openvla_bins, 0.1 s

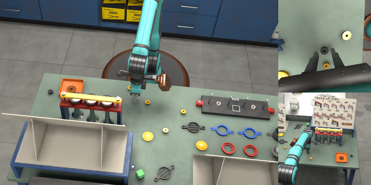R -18 20 1724, -5 64 77, 9 -76 64, 38. Camera 1374, 5 -64 -77

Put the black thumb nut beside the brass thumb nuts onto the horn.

128 131 131 128 128 128 88
